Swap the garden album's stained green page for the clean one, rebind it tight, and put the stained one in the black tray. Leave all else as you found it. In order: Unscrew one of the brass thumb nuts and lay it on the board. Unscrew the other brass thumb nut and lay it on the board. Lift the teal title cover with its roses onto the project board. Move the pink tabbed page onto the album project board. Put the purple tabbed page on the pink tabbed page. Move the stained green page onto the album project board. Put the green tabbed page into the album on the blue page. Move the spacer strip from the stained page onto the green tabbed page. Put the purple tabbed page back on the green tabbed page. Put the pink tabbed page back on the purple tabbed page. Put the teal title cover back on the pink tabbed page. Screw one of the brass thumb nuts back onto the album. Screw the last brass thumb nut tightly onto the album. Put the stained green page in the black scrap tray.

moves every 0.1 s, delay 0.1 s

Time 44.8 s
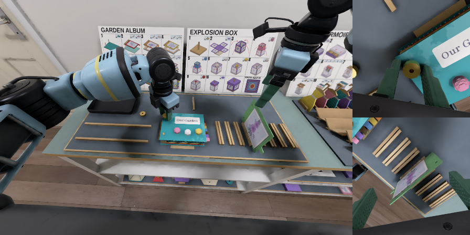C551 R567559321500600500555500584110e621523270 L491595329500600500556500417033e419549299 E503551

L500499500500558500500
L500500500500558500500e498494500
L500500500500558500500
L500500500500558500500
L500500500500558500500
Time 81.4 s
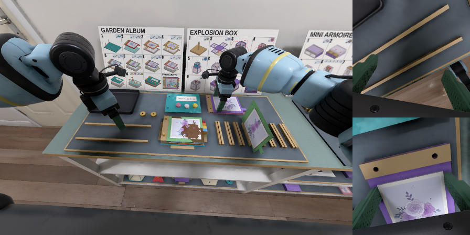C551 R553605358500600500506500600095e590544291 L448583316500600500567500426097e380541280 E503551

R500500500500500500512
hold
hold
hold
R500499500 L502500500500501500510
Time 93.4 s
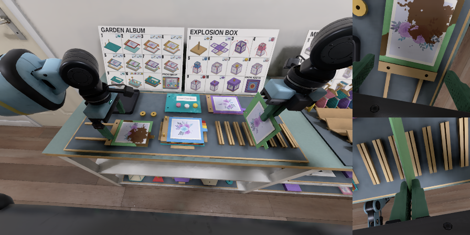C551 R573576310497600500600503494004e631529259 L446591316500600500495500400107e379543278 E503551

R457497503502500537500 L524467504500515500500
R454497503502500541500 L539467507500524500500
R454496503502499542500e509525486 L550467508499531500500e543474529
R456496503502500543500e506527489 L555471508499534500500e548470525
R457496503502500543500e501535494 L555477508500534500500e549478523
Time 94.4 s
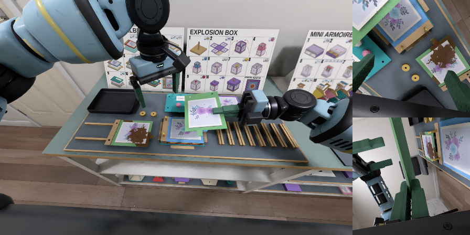C551 R530572314401516505516599500004e634558253 L492564323500600499414500448107e420527299 E503551

R495503501500501510500 L554500509501534499500e555498503
L545500507500528499500e545498499
L533500505501520499500
L518501503501512499500
R499500500 L506500501
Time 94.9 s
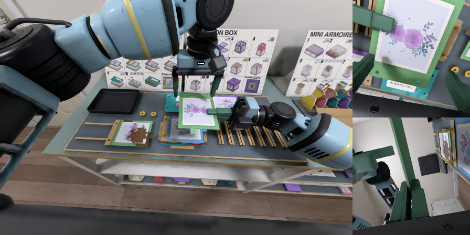C551 R526573314400500506500600500004e629572252 L517564326500600500400500501107e446526300 E503551

L500500501
hold
hold
L500506501
L500511502
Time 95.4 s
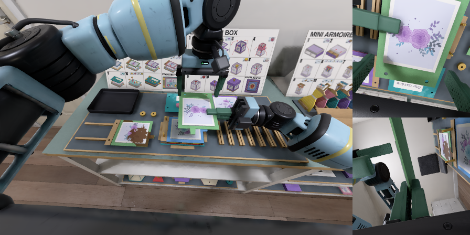C551 R526573314400500506500600500004e629572252 L519564326500600500400500505107e448526300 E503551

L499515503
L499516502
L500513501
L500508501
L500504500
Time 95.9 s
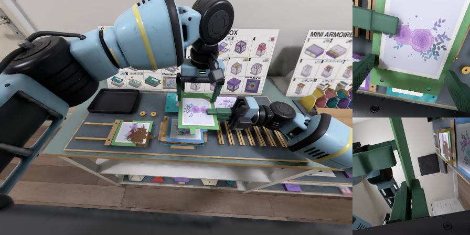C551 R526573314400500506500600500004e629572252 L519571328501600500400501505107e447530301 E503551

hold
hold
L500500500500499500475
hold
hold
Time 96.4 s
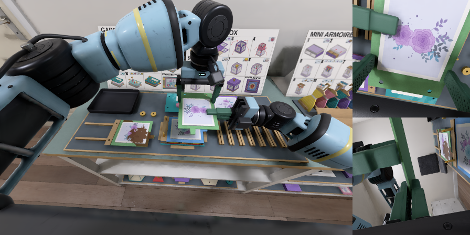C551 R526573314400500506500600500004e629572252 L519572328500600500400500504099e447531301 E503551

hold
hold
hold
R500500500500500500526
hold
hold
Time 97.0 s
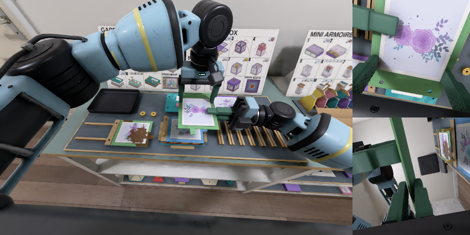C551 R526573314400500505500600500018e629572252 L519572328500600500400500504095e447531301 E503551

hold
R505500499
R513500499e504503491
R526500499e506506484
R539500498e508507477
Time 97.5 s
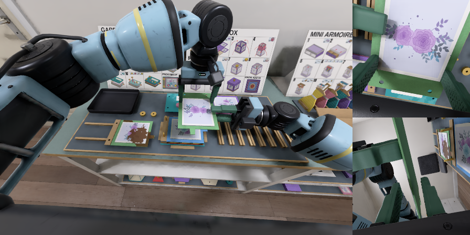C551 R530573314400500505500600500030e630572250 L519572328500600500400500504095e447531301 E503551

R543500499502499497540e507505480 L499501499500496500500
R539502500505496492540e505499491 L495503497500487500500
R530503503508491484540e502489508 L491507495500477500500
R520503508513486475540e496480526 L488511494500467500500e485503502
R515503511516482469540e491475537 L486515492499461500500e483505501
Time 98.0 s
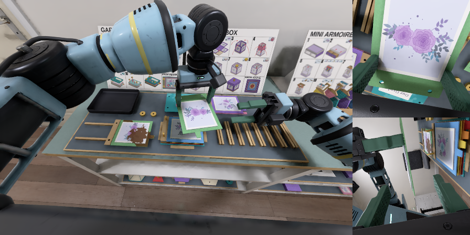C551 R550574314402517497517598510073e633572244 L516575326500600501402501478095e444532301 E503551

R514503512517481467527 L485517491499459500500e481507501
R515503512517482466500 L485518491500459500500
R516503513517482466500 L485517492500459500500
R517502514517482466500e484469531 L485518492499459500500
R518501515517481466500e485469526 L485519492499459500500
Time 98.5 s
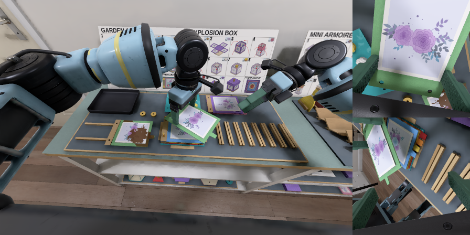C551 R558576321436574482559563550107e626559263 L508584322501600500446501416095e434536302 E503551

R519500516517481466500e484472523 L487517492500464500500
R518499517517482467500e485472519 L490515493500472500500
R515497515515484472500e489473513 L494510496500483500500
R512498511511488479500e494479506 L498504499500493501500
R507499506506493487500e497485503 L500501500
